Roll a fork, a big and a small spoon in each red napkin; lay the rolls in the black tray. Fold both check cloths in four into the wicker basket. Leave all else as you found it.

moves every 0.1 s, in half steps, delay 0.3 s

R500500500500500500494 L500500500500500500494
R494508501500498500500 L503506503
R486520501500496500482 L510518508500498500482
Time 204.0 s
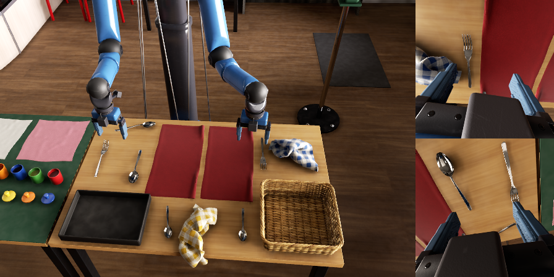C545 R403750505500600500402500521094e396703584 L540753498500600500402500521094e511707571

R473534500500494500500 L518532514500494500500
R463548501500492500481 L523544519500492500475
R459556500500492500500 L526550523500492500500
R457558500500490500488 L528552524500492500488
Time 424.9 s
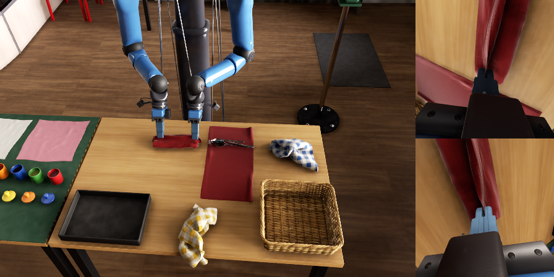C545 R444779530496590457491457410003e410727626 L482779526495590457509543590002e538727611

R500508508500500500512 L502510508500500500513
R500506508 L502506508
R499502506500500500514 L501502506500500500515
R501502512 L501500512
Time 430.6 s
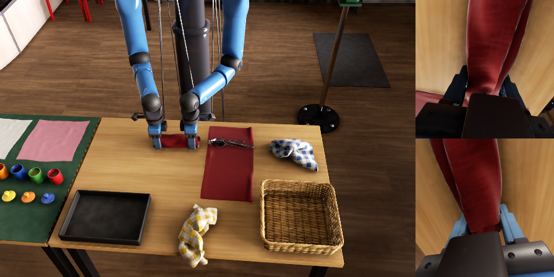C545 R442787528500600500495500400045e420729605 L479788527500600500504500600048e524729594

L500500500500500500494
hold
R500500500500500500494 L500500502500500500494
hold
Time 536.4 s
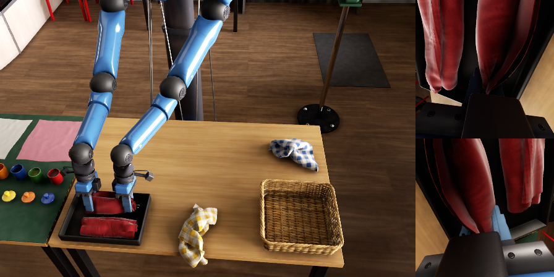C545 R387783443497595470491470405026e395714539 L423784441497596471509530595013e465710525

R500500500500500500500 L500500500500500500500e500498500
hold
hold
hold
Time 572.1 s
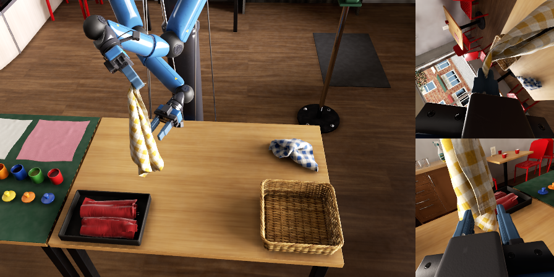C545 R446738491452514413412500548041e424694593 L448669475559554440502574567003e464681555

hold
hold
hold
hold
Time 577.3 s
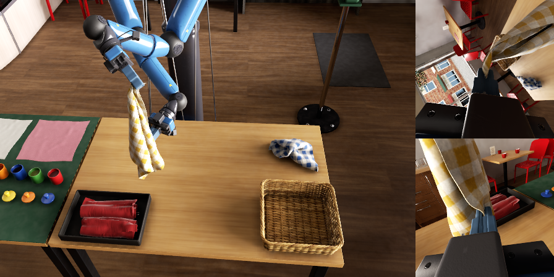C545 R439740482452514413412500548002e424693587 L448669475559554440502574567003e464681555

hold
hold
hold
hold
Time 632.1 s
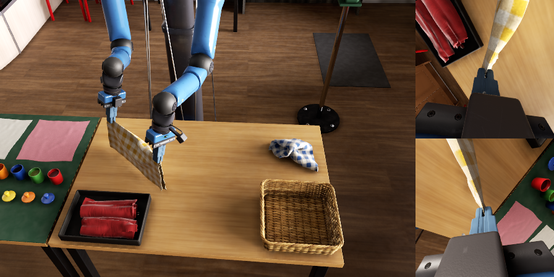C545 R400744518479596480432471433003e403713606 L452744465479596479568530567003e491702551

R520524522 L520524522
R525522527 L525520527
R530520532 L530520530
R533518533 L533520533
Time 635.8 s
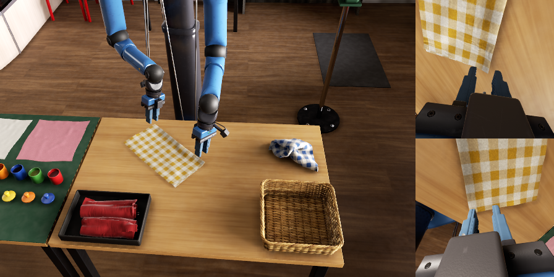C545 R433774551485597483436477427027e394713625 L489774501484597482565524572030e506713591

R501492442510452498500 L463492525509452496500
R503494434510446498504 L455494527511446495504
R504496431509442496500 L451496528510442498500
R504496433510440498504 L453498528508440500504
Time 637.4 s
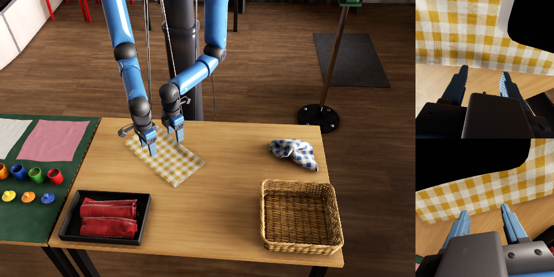C545 R436773504500600500565500424055e412706581 L461773524501600499435501576057e506713591

hold
L500500500500500500500
R500500500
R500510500e500510500 L500510500e500510500
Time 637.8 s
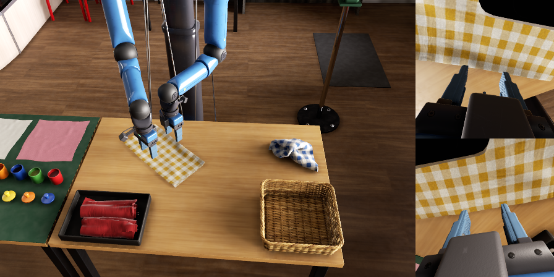C545 R436773502500600500570500429055e413704578 L460774525500600500430500572057e505713591

R500526500e500526500 L500526500e500526500
R500540500e500538500 L500538500e500538500
R500544500e500540500 L500544500e500542500
R500540500e500540500 L500542500e500540500
R500530500e500538500 L500530500e500538500
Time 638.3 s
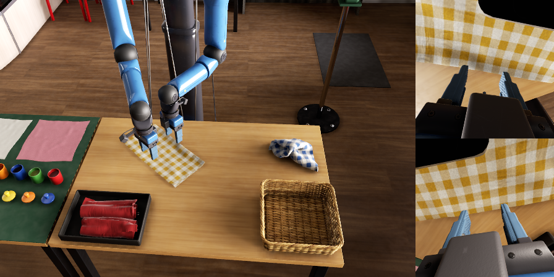C545 R436778502500600500570500429055e413709578 L460778525500600500430500572057e505718591

R500514500e500522500 L500512500e500522500
hold
hold
hold
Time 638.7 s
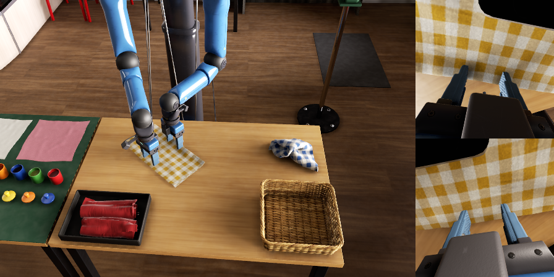C545 R436786502500600500570500429055e413717578 L460786525500600500430500572057e505726591

hold
hold
R498502500 L500504498
R495504503 L499506496
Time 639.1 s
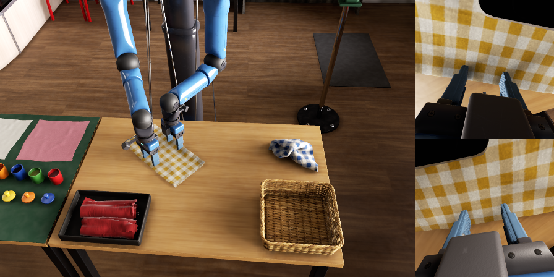C545 R436786502500600500570500429055e413716578 L460786525500600500430500572057e505725591

R495504503 L499508496
R499504502500500500495 L500508498500500500494
R499506502 L502508500
R500508500 L502508501
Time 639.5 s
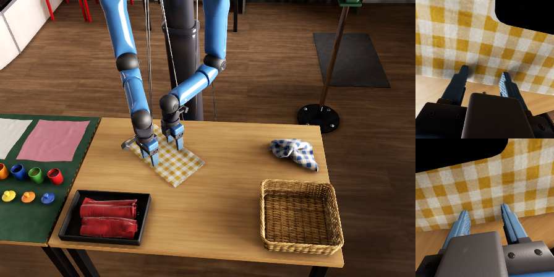C545 R435786503500600500570500429055e413716578 L460787524500600500430500572057e505725590

L500510502
R500504500 L500508502
R500506500
R500506500500500500495 L502508501500500500494
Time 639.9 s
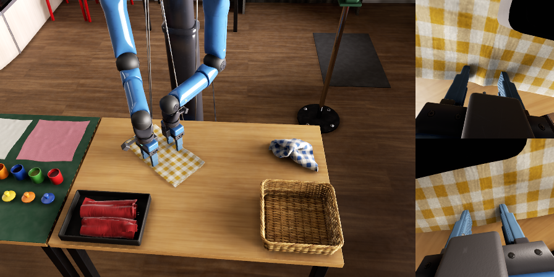C545 R435787503500600500570500429050e413716578 L460787524500600499430500572051e505725590

hold
R500508500500500500494 L502506501501500498494
hold
R500508500502500500494 L500508500500500500495
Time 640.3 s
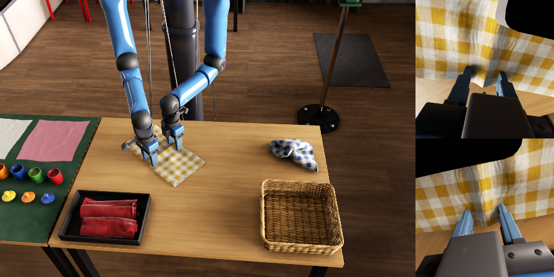C545 R435787503500600500570500429045e413716578 L460787524499600499430500572045e505725590

hold
L502508500502500500497
hold
R499508502500500500494 L502508500500500498496
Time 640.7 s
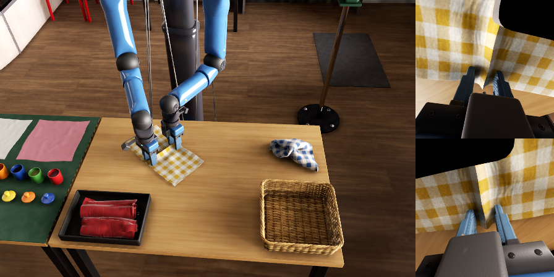C545 R436787503500600500570500429034e413716578 L460787524500600499430500572035e505725590

hold
R500510500502500500494 L502508501500500500494
hold
R499508502502500500493 L502508501502500500494
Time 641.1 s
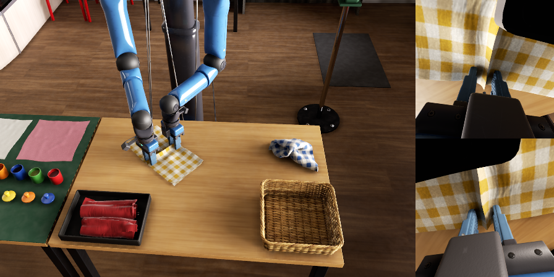C545 R435787503500600499570500429029e413716578 L460787524500600499430501572028e505725590

hold
R498508500502500500494 L502508500501500498494
hold
R500510502500500500496 L502508500500500500495
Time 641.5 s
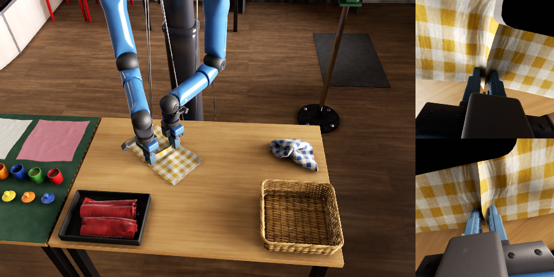C545 R435787503500600500570500429017e413716578 L460787524500600499430500572018e505725590

hold
R499510502502500500495
hold
L502510500
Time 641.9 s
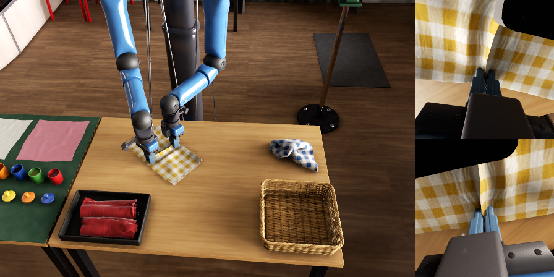C545 R435787503500600499570499429007e413716578 L460787524500600499430500572007e505725590

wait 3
R499512502
L502508501
hold
R499510502 L502510500
hold
hold
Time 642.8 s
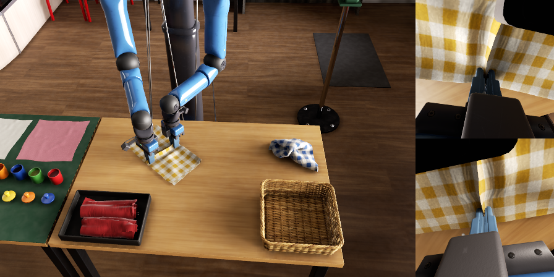C545 R435787503500600500570500429002e413716578 L460787524500600499430500572007e505725590

hold
hold
hold
R499512502 L502508500
hold
hold
R499510502 L502510500
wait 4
R499512502 L502508500
hold
hold
R499510502 L502510500
hold
hold
hold
R499512502
L502508500
hold
R499510502 L502510500
hold
hold
hold
R499512502
hold
L502508500
hold
R499510502 L502510500
hold
hold
hold
R499512502
hold
L502508500
R499510502
L502510500
hold
R499512502
hold
hold
R499510502
hold
hold
R499496502500500498500 L502494500499500496500
R499480502497502497500 L502476500497500495500
R500458498495502495500 L500456500495502495500
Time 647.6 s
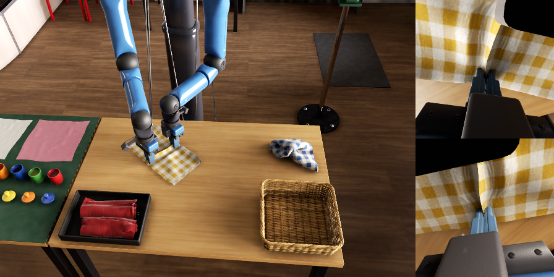C545 R435787503500600500570500429002e413716578 L460787524500600499430500572007e505725590

R500444498494502493500 L498444500494502493495
R498442500492502494500 L500442500492502492500
R500444500492504492500 L500442498492504492500
R500446498489508490500 L500446498491506490500
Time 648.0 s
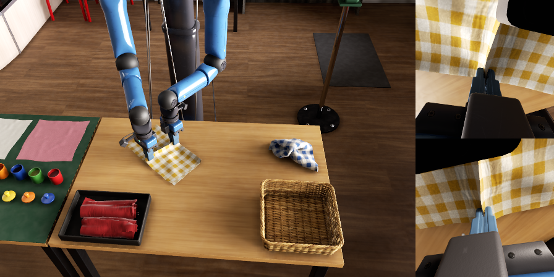C545 R435781502503600497569495428002e412718581 L460781524503600497431505572007e505726591

R497450497487510489500 L501448494487510489500
R495450495485514487500 L503450487485514487500
R491450496482518486500 L504450483482516486500
R491452496480520486500 L505452476480520484500
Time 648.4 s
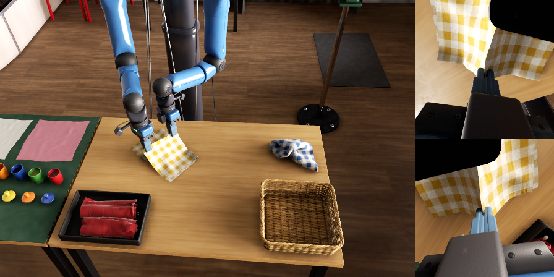C545 R435768502509599489565485426002e410720585 L460768524510599489434515574004e505725590

R490456494480520486500 L506454472480522484500
R492458492482522486500 L507458470482522486500
R493460489483524488500 L507462470483522488500
R495464489484522492500 L505464468484524492500
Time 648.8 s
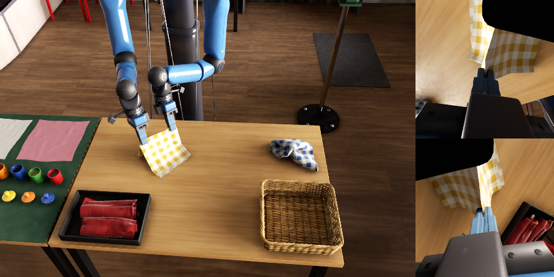C545 R433756501517594471550466420002e406722594 L461756518518594471450534579004e503725589

R497466488486522493500 L505464468484524494500
R497466488488522495500 L506466466486522495500
R497468486489522497500 L506468464489522497500
R496470484489522498500 L503470460491522496500
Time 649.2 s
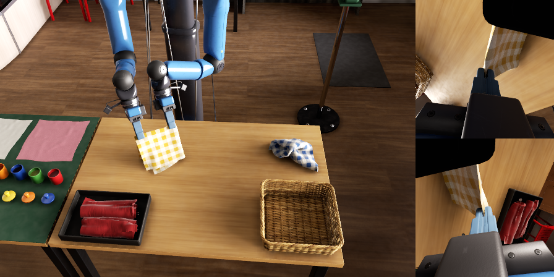C545 R432749499518589458535454418002e405723597 L461748512518589458465546582004e503725589

R496472484491522498500 L503472460491520498500
R496476484491520498500 L503476462491518498500
R497480486491516498500 L502480467491518498500
R498486490494512499500 L502486475493514498500
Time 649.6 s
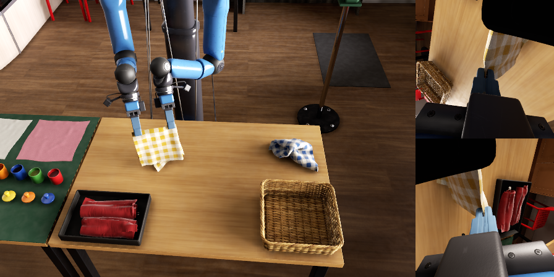C545 R431741496511584447518446418002e406723598 L462740502511584448482554582004e503725588

R498492492496508499500 L502490483496508499500
R499496496
R500500500500502500500 L500498498498502500500
R500500500
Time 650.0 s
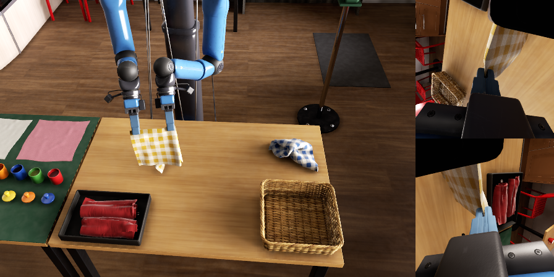C545 R430737493507581442509442419002e407723597 L463737496506582443491558581004e502725587

hold
hold
hold
hold
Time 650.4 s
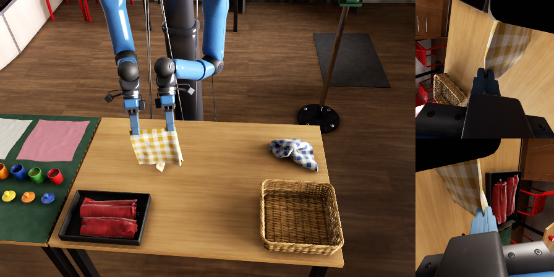C545 R430737493506581442509442419002e407723597 L463737496506581442491558581004e502725587

hold
hold
hold
hold
